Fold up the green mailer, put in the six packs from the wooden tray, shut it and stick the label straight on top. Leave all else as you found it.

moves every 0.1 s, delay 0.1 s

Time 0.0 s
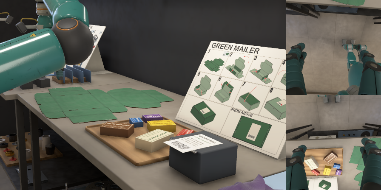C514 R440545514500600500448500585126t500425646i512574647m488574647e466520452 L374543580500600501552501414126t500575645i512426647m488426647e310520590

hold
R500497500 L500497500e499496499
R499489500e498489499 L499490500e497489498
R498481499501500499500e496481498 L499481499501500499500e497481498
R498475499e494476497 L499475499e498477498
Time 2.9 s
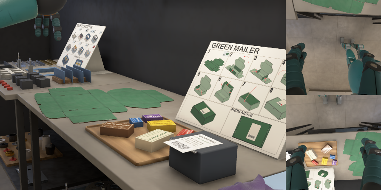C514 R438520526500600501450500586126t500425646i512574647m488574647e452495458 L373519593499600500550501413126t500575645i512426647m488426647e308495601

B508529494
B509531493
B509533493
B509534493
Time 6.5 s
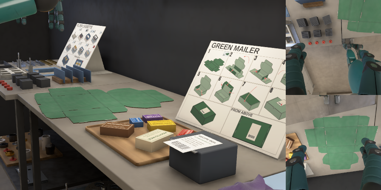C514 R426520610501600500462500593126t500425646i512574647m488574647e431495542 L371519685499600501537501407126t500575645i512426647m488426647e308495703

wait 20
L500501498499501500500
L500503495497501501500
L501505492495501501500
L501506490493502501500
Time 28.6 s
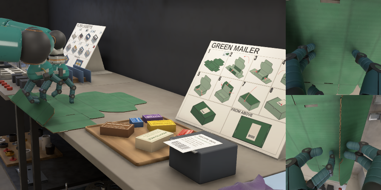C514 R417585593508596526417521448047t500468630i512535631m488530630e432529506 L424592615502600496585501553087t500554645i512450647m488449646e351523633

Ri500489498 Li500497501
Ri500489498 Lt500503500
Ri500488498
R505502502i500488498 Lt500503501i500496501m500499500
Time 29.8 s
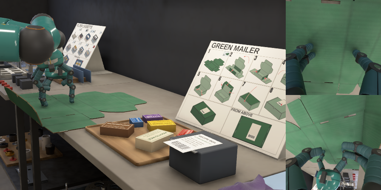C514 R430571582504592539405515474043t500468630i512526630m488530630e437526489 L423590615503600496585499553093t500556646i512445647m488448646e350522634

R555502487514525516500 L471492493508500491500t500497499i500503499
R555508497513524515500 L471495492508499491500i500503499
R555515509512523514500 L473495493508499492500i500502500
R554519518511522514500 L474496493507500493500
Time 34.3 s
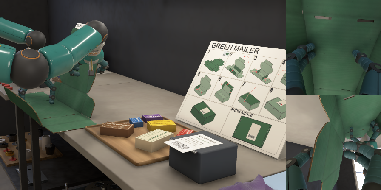C514 R452558586475564572405500468046t500467630i512530631m488530631e436539478 L405592611500600500584500554089t500554645i512448647m488448647e340519642

R527506523497515513500t500503499
R539514533496522518500
R539520532497523518500 Lt500495501
R533523525499521515500
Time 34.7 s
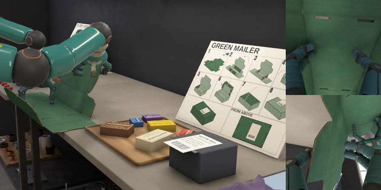C514 R459560592477563574403488480044t500469629i512530631m488530631e435539485 L405592611500600500584500554089t500554645i512448647m488448647e340519642

R527523519499519511500
R524523516499518509500
R521521513499516508500 L498507500t500500501i500496500m500496500
R513513508499510505500t500499500 L498497500t500502501i500494500m500494500
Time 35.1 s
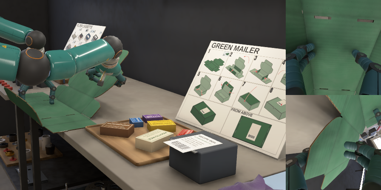C514 R471570601487561578405469508043t500470629i512530631m488530631e432541497 L405592611500600500584500554089t500554645i512448647m488448647e340519642

R505504503 L496487504t500503501e499491501
R501500500 L488486526497500501500t500503501e481489512
L476494550497500499500t500503500e462493521
Rt500499500 L470500561497500498500t500502499e454497522
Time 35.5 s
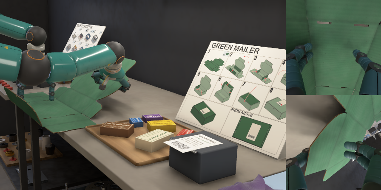C514 R475573603491561579408465516044t500469629i512530631m488530631e432541499 L403588615498600498584503554098t500557647i512443647m488442647e336516645

L470501561497500497500e454498519
L472502559497500497500e458499514
L474503554498500497500e465500510
L482506538
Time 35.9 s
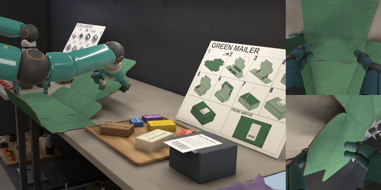C514 R474573603491561579408465516045t500468629i512530631m488530631e432541499 L390588642502600493584502554100t500559646i512443647m488442647e316515653

L490514519499500500500
L497516507
L499516502
L499514499
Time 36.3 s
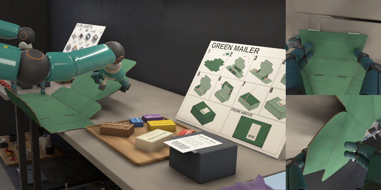C514 R474573603491561579408465516045t500468629i512530631m488530631e431541499 L385591653504600492584501554100t500559646i512443647m488442647e310516655

hold
R501502502500500500500 Lt500502500
Li500500501
hold
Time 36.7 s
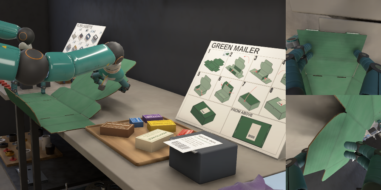C514 R474573602491561579408465516045t500468629i512530631m488530631e431541500 L386592653505600493584500554099t500558645i512442646m488442647e311517655

hold
R502498502 Lt500503501
hold
R502498503 Li500500502
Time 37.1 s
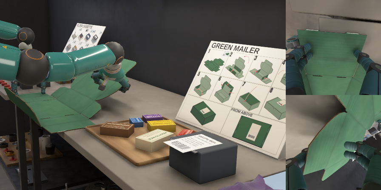C514 R474573603491561579408465516045t500468629i512530631m488530631e431541500 L386592653505600493584499554099t500558646i512442646m488442647e311517655

Lt500504500
Rt500501500
hold
R498497500500498499500
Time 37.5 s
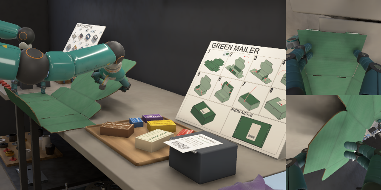C514 R475573603491561579408465516045t500468629i512530631m488530631e431541500 L386592653505600493584500554099t500558646i512442647m488442647e311517655

R487484492500489494500
R475471483501480489500e510493473 Lt500505499
R467469477501477485500t500501501e511493466
R463476473501476483500e508496464
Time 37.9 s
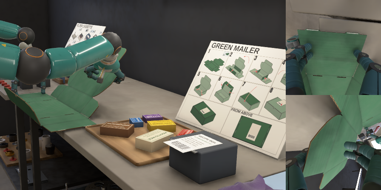C514 R467564597483562577403477497045t500468629i512530631m488530631e434539494 L386592653504600493584500554099t500558646i512442647m488442647e311517655

R462482471502476482500t500501500e505499464 Lt500505499i500499500
R461487469503476484500e503501464
R459493469502481490500e501502465 Lt500505500
R458497470500488496500 Lt500505500
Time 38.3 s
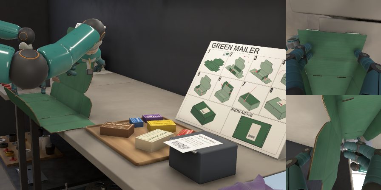C514 R449557584474565571407503463045t500468630i512530631m488530631e436539478 L386592653504600493584500554100t500559645i512442647m488442647e311517655

R457504471497494502500
R457511473495498507500t500502499
R461516476495499508500 Lt500505500
R467520479496499508500t500502498
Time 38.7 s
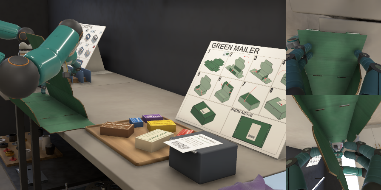C514 R430560571466567566410498457045t500468630i512530631m488530631e434541463 L386592653504600493584500554100t500559645i512442646m488442647e311517655

R477518485497500506500
R485515491497500504500t500501499
R489513494498499503500
R490512495498499502500e498502493
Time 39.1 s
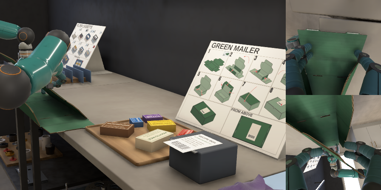C514 R420567564461567563410489457044t500469629i512530631m488530631e432545456 L386592653505600493584500554100t500559646i512442646m488442647e311517655

R494508497499500501500e499499495
Li500498501
hold
hold
R520484514502502497500t500500501 Li500498500
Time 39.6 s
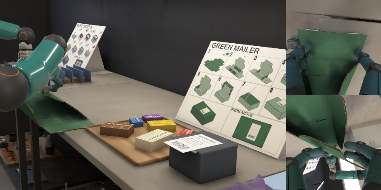C514 R417570563460567563411488457045t500469629i512530631m488530631e431545454 L386592653505600493584500554101t500560646i512442647m488442647e311517655

R540469527505503493500
R550470533506503491500
R554480533505502491500
R554491530503505495500 Lt500503499
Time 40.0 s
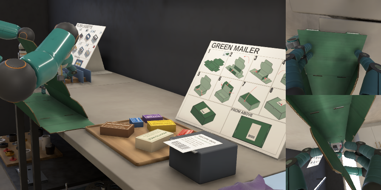C514 R432560572468566568409498459045t500468630i512530631m488530631e434542462 L386592653505600493584500554101t500560646i512442646m488442647e311517655

R551499527502509500500e504493529
R544504522500513506500
R540506516498516510500 Lt500503500i500498501
R544511503497518513500
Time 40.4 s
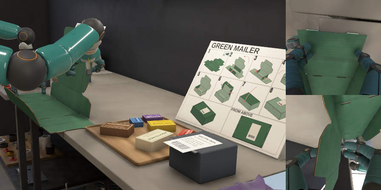C514 R451557582475565572406501467045t500468630i512530631m488530631e436539475 L386592653504600493584500554101t500560645i512442646m488442647e311517655

R547516490497517513500 L498509498t500507500i500494501m500496500
R532519483494504506500 L499486497t500513500i500485500m500489500
R511519483490490498500 L500461492499499501500t500509500i500490500m500496500
R494519487487481494500 L502451479497495502500t500508500i500492499m500492500e501476498
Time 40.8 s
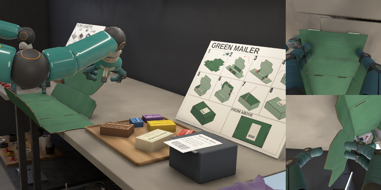C514 R471564580478565572402482488045t500468630i512530631m488530631e436539481 L385590653503600492584502554113t500567645i512436647m488437647e311516655

R484524490485477493500 L502463462493492506500t500504500m500493500e511482496
R482527493485475492500 L504477448491490509500t500502500m500494500e519491494
R483525495486476492500 L506484439490488510500t500499500i500499500e523497493
R489515497491486495500 L508490436491489509500e526499492
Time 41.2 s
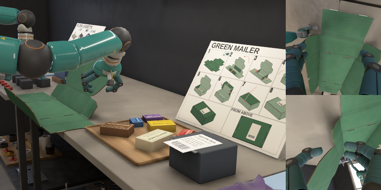C514 R465573575466581548410486459045t500468630i512530631m488530631e436534491 L386573637497599484578512562126t500574645i512428646m488428647e314508654

R496508498496496499500 L509498439493492508500e528503491
L512507451496496504500e526507491
L514516466e522510492
L510525484e515513495
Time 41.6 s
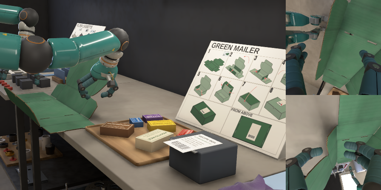C514 R462577574464586537415487449045t500468630i512530631m488530631e435532495 L390570611490596474568526569126t500573645i512428646m488428647e325509650

L506526498499500500500e508514498
L505526503e505514499
L504526503e504513498
L501521500
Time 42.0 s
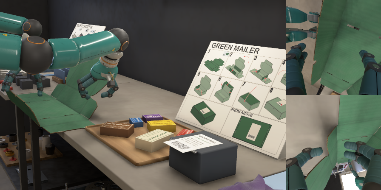C514 R462577574464586537415486449045t500468630i512530631m488530631e435533495 L393581608489596473567527569126t500573645i512428646m488428647e330514648

L498515498
L496514497
L496513496
hold
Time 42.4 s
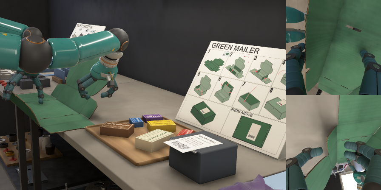C514 R462577574464586537415486449045t500468630i512530631m488530631e435532495 L394587607491596474567526569126t500574645i512428646m488428647e330517648

L498511499
Lt500497502
hold
Lt500497502
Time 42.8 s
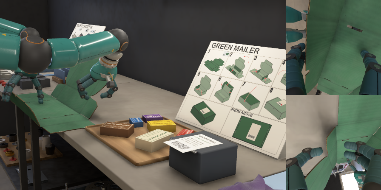C514 R462577573464586537415486449045t500468630i512530631m488530631e435533496 L393588607493597476568523570126t500575644i512428646m488428647e330517648

hold
Lt500496502
R501501500
hold
Lt500496502
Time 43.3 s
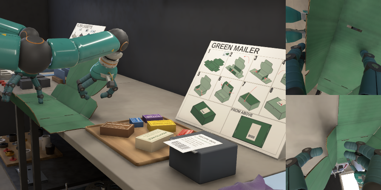C514 R462577573464586537415486449045t500468630i512530631m488530631e435533495 L393588607494597476568522570126t500574645i512428646m488428647e330517648

hold
hold
R495513503 L497510499
R488526505 Lt500496501
R485531506500499500500 L497510500
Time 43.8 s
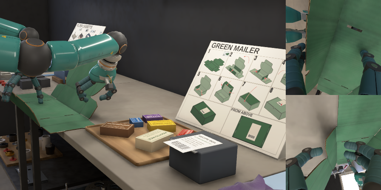C514 R460581574464586537415486449045t500468630i512530631m488530631e434534495 L393588607494597476568522570126t500574646i512428646m488428647e329517648

R485527504 L497510500t500495502
R479516495 Lt500494502
R474501485e505507466
R470492487
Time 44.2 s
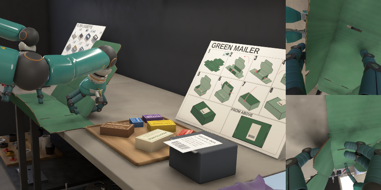C514 R452590573464586537415487449045t500468630i512530631m488530631e434542490 L393588607494597476568521570126t500574645i512428646m488428647e329517648

R467489496 Lt500494502
R469488509
R473488519t500501499
R480491525 Lt500493502
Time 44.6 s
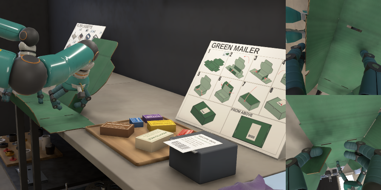C514 R439586572465586537415487449045t500468630i512530631m488530631e435543480 L393588607494597476568522570126t500574645i512428646m488428647e329517648

R488496526
R493500524
R495502521
R498502512 Lt500493503
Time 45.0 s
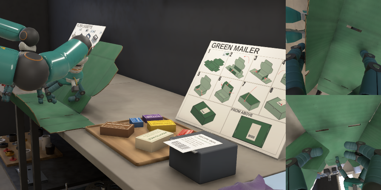C514 R433583582464586537415486449044t500469629i512530631m488530631e434542489 L393588607494597476568522570126t500574645i512428646m488428647e329517648

R502499502
R508491486
R515481471t500499501e508488474 Lt500492503
R520470464e510482470
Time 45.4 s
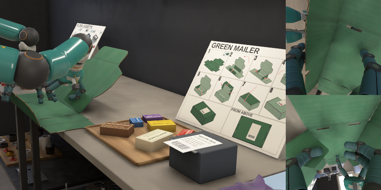C514 R434581581464586537415487449044t500469629i512530631m488530631e434542490 L393588607494597476568522570126t500574645i512428646m488428647e329517648

R518465464499501500500e508481469
R502479463499507497500
R485496462500514494500
R474506461500517493500
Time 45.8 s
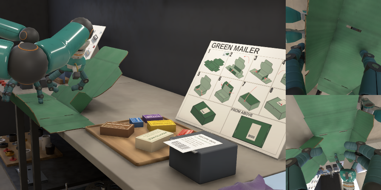C514 R437570564471587539411490456045t500468630i512530631m488530631e437535474 L393588607494597476568521570126t500573645i512428646m488428647e329517648

R469510459500519492500
R467514461500517493500 Lt500492503
R470518472500509496500
R477518484
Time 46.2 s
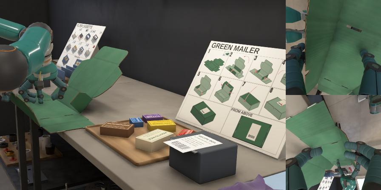C514 R424575547492589544402501480045t500468630i512530631m488530631e433533449 L393588607494597476568521570126t500574645i512428646m488428647e329517649

R489511493
Lt500491503
hold
hold
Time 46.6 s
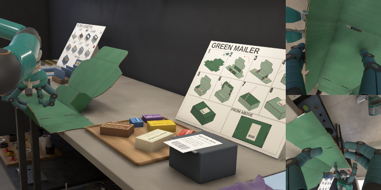C514 R420579544492589544402501481045t500468630i512530631m488530631e430534444 L393588607494597476568521570126t500573645i512428646m488428647e329517649

R500501501
hold
R501510506
R502522513
R502529517
